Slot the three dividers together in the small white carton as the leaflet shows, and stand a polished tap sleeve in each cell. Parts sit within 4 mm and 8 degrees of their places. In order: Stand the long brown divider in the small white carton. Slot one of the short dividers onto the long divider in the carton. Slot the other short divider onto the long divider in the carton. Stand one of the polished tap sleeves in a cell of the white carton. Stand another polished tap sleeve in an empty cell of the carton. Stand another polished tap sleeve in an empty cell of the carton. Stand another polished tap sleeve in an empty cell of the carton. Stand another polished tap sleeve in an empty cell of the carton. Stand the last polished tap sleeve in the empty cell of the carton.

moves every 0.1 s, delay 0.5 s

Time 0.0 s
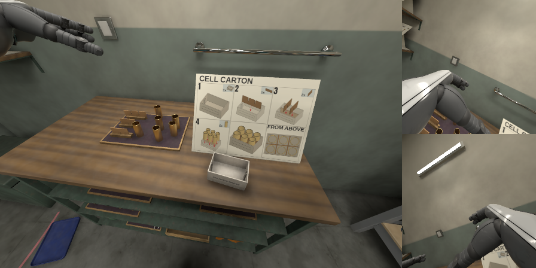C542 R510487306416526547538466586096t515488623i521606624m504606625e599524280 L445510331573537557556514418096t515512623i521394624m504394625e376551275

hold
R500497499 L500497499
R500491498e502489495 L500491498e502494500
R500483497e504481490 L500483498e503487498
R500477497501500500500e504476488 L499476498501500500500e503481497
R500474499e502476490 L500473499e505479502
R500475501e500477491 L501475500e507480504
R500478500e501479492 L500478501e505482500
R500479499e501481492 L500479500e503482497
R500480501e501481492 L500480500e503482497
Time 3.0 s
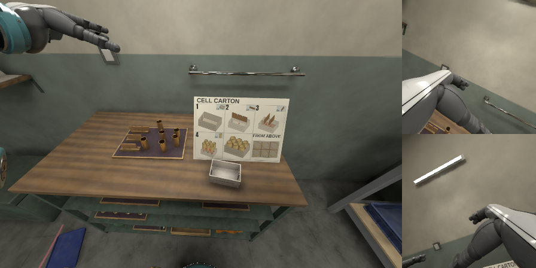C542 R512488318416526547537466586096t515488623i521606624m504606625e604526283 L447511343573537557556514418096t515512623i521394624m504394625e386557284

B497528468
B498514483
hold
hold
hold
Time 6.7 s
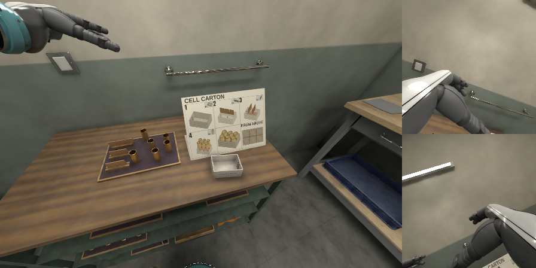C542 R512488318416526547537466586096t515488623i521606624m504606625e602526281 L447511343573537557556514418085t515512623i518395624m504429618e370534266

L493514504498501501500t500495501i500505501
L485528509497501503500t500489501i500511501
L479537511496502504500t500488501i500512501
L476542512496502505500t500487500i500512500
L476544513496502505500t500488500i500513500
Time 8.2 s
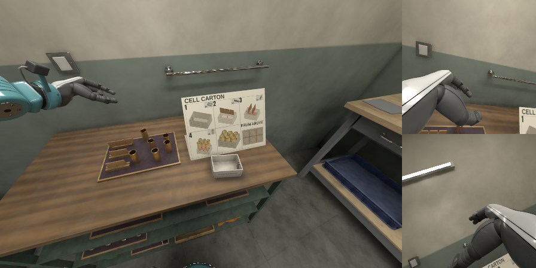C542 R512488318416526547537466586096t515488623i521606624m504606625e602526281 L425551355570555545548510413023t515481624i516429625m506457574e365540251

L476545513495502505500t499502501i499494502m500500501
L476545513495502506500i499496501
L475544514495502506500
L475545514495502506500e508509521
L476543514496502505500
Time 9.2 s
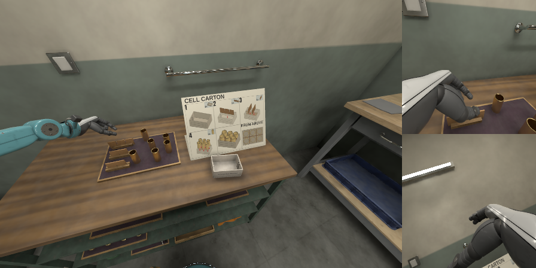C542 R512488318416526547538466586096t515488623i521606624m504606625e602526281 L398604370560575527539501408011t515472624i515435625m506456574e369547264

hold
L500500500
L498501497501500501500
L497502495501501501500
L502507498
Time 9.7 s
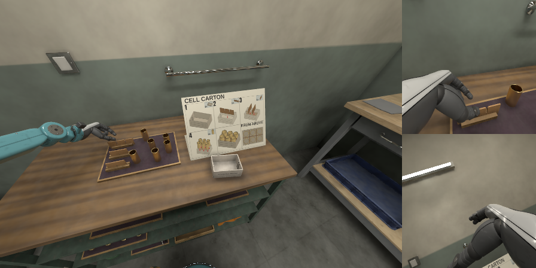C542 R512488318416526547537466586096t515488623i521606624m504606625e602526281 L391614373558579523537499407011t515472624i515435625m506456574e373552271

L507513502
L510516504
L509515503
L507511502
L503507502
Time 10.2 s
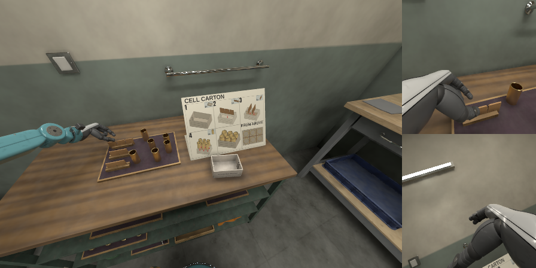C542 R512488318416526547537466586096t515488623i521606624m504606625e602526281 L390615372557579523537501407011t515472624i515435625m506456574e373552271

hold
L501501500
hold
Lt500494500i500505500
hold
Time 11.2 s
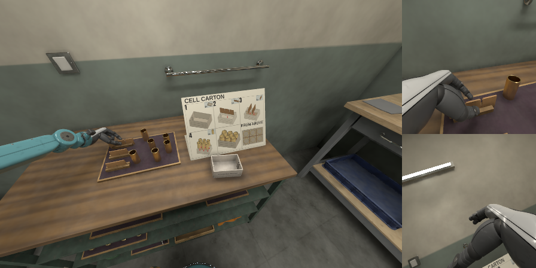C542 R512488318416526547537466586096t515488623i521606624m504606625e602526281 L395622373557579523537501407007t515469624i515437625m506456574e375556274

Lt500495500i500505500
L500495500t500498499i500503499
L500486500t500495498i501505498m500500497
L501473500i501505497
L502459500t501490497i501505498m500500497
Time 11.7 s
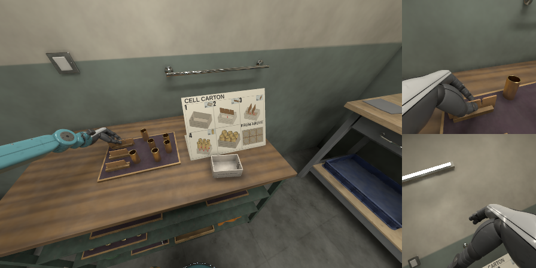C542 R512488318416526547537466586096t515488623i521606624m504606625e602526281 L395622373557579523537501407000t515462625i516444626m506456574e375556274

L509453498500501501500m500500497
L519455495500502501500t502492498m500500497
L531467493499503501500
L543483490i501508498m500500497
L550495488500502500500e500495501
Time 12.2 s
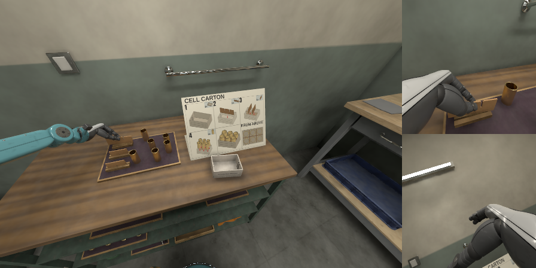C542 R512488318416526547537466586096t515488623i521606624m504606625e602526281 L395614373557579523537501407000t514461625i516447626m506456572e374553272

L552499488500502500500
L553499488500502500500
L553501488500502500500
L552501488500502500500
L552500488500502501500
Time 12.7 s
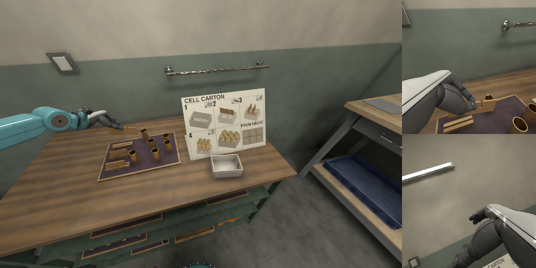C542 R512488318416526547537466586096t515488623i521606624m504606625e602526281 L411597370556580521534501406000t515460625i516446626m506456567e371546268

L552500487499502501500
L553499488499502500500e516505524
L552500488500502500500e519504526
L552500488500502501500e522505528
L552501487500502501500e526507529
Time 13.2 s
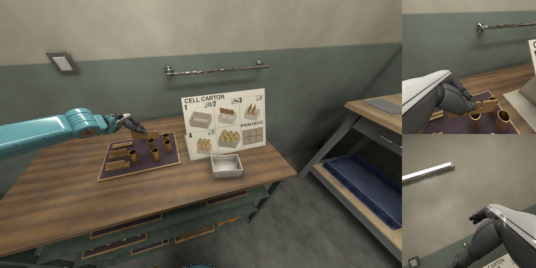C542 R512488318416526547537466586096t515488623i521606624m504606625e602526281 L436597364556580519530501405000t515460625i516447626m506456566e373546273

L552500488500502501500
L552500488500502500500
L553500487500502500500
L552500487500502501500e541504527
L552500488500502501500
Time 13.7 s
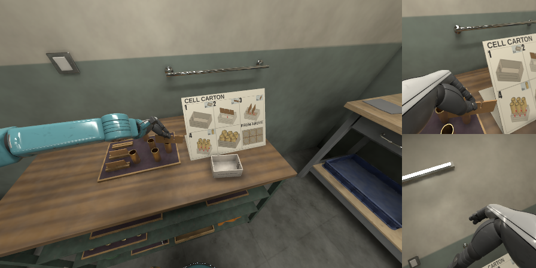C542 R512488318416526547538466586096t515488623i521606624m504606625e602526281 L468597356555582516526501404000t515460625i516447626m506456566e383549286

L552500488500502501500
L552501488e546506518
L551506488500502500500e547506514
L548515488500503501500e545510509
L539524490e538515504
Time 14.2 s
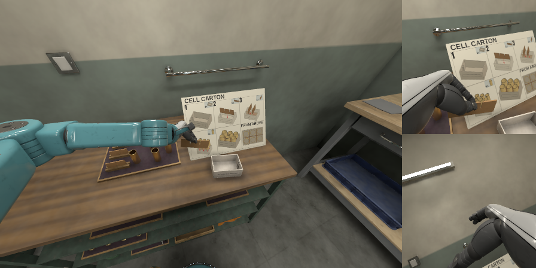C542 R512488318416526547538466586096t515488623i521606624m504606625e602526281 L496596349555582514523502403000t515460625i516447626m506456566e401554301

L526528494500501500500e526517500
L514524497500501500500
L505511499500501500500
hold
hold
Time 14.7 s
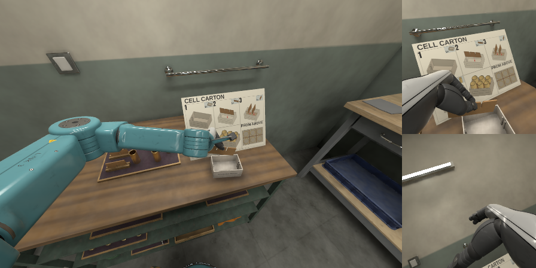C542 R512488318416526547538466586096t515488623i521606624m504606625e602526281 L523601342554583512519501402000t515460625i516447626m506456566e427558310

L500500500
L499500499500499498500
L496499498501497494500
L494498497501495492500
L496499497501496493500
L498502499
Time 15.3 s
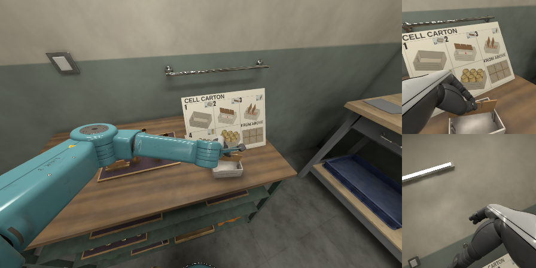C542 R512488318416526547537466586096t515488623i521606624m504606625e602526281 L529609341554583511518501402000t515460625i516447626m506456566e434563310

L500505500500499499500
L500506500
L500505500
L501505500
L503504500
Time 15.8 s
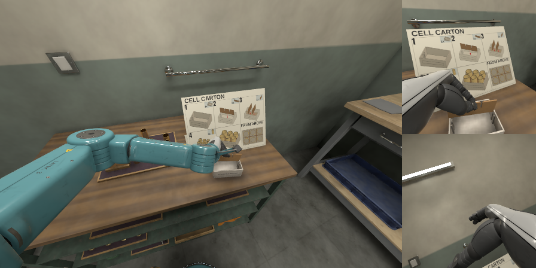C542 R512488318416526547537466586096t515488623i521606624m504606625e602526281 L527608340561578515523501403000t515460625i516447626m506456566e431566309

L504502500
L502502500
L500503500
L499505500500500499500
L498505500500500498500e497501499
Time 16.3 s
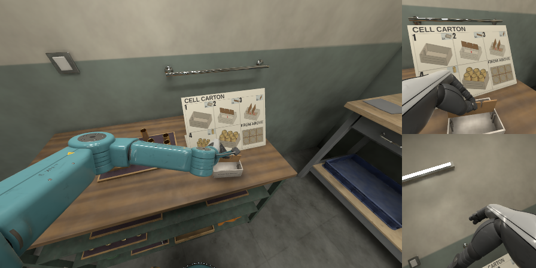C542 R512488318416526547537466586096t515488623i521606624m504606625e602526281 L527611340561577516524501403000t515460625i516447626m506456566e431568308

L498505500500500498500
L498505500
L499506500500500498500t503492498
L499506500
L499506500500500498500
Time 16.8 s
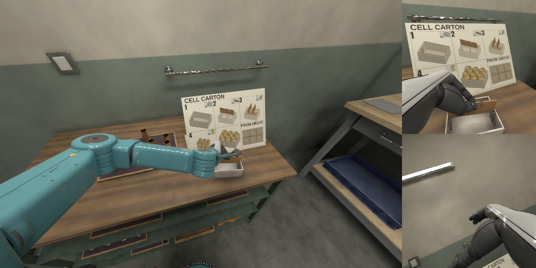C542 R512488318416526547537466586096t515488623i521606624m504606625e602526281 L528612340562577516524500403000t515460625i516447626m506456566e432569307

L499506500
L499506500501500498500
L499506500
L499506500500500499500
L499506500500500499500
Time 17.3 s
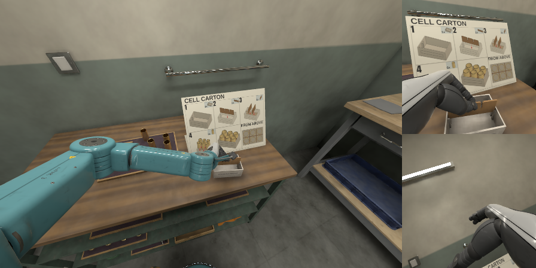C542 R512488318416526547537466586096t515488623i521606624m504606625e602526281 L527615340564575516524500403000t515460625i516447626m506456566e430571306

L499506500500500499500
L500506500
L500506500
L500505499
L500505500e501499500
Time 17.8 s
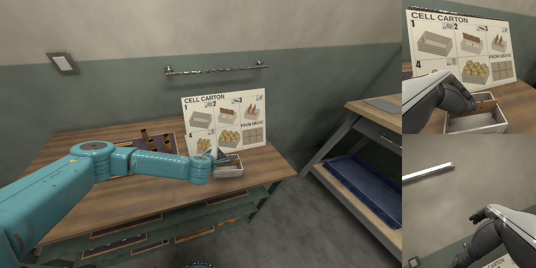C542 R512488318416526547537466586096t515488623i521606624m504606625e602526281 L527619340567573516524499403000t515460625i516447626m506456566e429574305

L500506500
L500504500
hold
L500500500
hold
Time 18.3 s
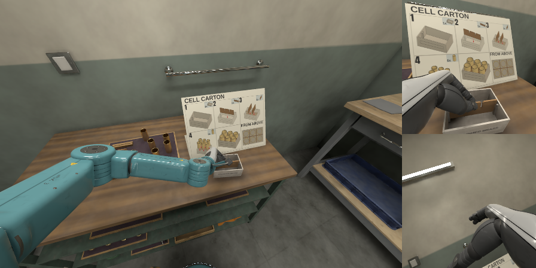C542 R512488318416526547537466586096t515488623i521606624m504606625e602526281 L527622340567572516524499403000t515460625i516447626m506456566e429576304

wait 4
Lt501495498i501505498
L500500500t500498500i500501500
L500499500t500501500i500499500
Li500499500
Lt501502500i500499500
L500498501t501503500i500498500
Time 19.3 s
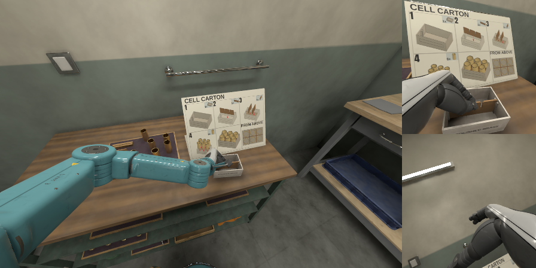C542 R512488318416526547537466586096t515488623i521606624m504606625e602526281 L527623340567572516524499403000t515460625i516447626m506456566e429576304

L500493501t500506500i499494500m500500502
L499485500t500510499i499490499m500499503
L492473501499500504500t500508499m500499504
L482466503497499509500m500499503e490470511
L467475506496499512500m500500502e481468508
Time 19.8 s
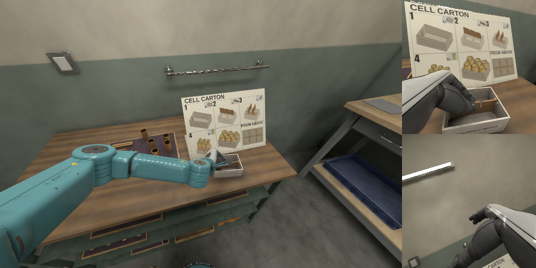C542 R512488318416526547537466586096t515488623i521606624m504606625e602526281 L527623340567572516524499403000t515462625i516445626m506456566e429576304

L453490508495499514500m500500502e472474502
L447498509495498515500e468478498
L446499509495498515500m500500502e470480495
L447499509495499515500e471481493
L447499509495499515500m500501501e473482492
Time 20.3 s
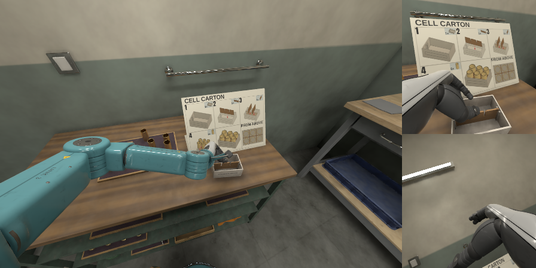C542 R512488318416526547537466586096t515488623i521606624m504606625e602526281 L523612341563577515525499403011t515472624i515435625m506455570e426568307

L447499510495498515500m500501501e475483492
L448500509495498515500e477484491
L447500509495499515500e479486490
L447499510495499515500e480488489
L447499510495498515500e484490490
